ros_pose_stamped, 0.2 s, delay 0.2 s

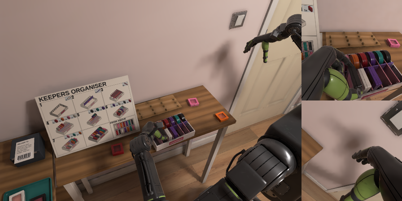R 450 -332 1078, 0 0 -100, 100 0 0, 96, tips 15 -12 123, 21 106 124, 4 106 125, -13 107 122, -28 104 102. L 437 260 863, -10 -70 -71, -99 13 0, 32, tips 15 -15 124, 15 -78 125, 7 -45 63, -10 -43 56, -22 -42 50. Base. Camera -24 613 1621, 61 -39 -69, -54 -84 -1
right_pose: {position: {x: 0.4500, y: -0.3320, z: 1.0777}, orientation: {x: -0.707, y: -0.707, z: 0.000, w: 0.001}}
right_gripper: {position: 0.0960}
right_thumb: {thumb_x: 0.0149, thumb_y: -0.0119, thumb_z: 0.1231}
right_index: {index_x: 0.0211, index_y: 0.1056, index_z: 0.1242}
right_middle: {middle_x: 0.0039, middle_y: 0.1062, middle_z: 0.1253}
right_ring: {ring_x: -0.0126, ring_y: 0.1067, ring_z: 0.1216}
right_little: {little_x: -0.0282, little_y: 0.1043, little_z: 0.1022}
left_pose: {position: {x: 0.4375, y: 0.2603, z: 0.8632}, orientation: {x: 0.609, y: -0.695, z: 0.251, w: 0.289}}
left_gripper: {position: 0.0321}
left_thumb: {thumb_x: 0.0153, thumb_y: -0.0147, thumb_z: 0.1243}
left_index: {index_x: 0.0149, index_y: -0.0782, index_z: 0.1254}
left_middle: {middle_x: 0.0066, middle_y: -0.0453, middle_z: 0.0626}
left_ring: {ring_x: -0.0100, ring_y: -0.0432, ring_z: 0.0555}
left_little: {little_x: -0.0219, little_y: -0.0416, little_z: 0.0504}
base: {forward: 0.0000, left: 0.0000, turn_left: 0.000}

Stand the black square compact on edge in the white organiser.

right_pose: {position: {x: 0.4502, y: -0.3321, z: 1.0776}, orientation: {x: -0.707, y: -0.707, z: 0.000, w: 0.000}}
left_pose: {position: {x: 0.4367, y: 0.2605, z: 0.8432}, orientation: {x: 0.609, y: -0.694, z: 0.251, w: 0.289}}
left_gripper: {position: 0.0170}
left_thumb: {thumb_x: 0.0155, thumb_y: -0.0297, thumb_z: 0.1222}
left_index: {index_x: 0.0163, index_y: -0.0628, index_z: 0.1233}
left_middle: {middle_x: 0.0067, middle_y: -0.0453, middle_z: 0.0625}
left_ring: {ring_x: -0.0101, ring_y: -0.0435, ring_z: 0.0554}
left_little: {little_x: -0.0215, little_y: -0.0416, little_z: 0.0503}
base: {forward: 0.0001, left: -0.0001, turn_left: 0.000}
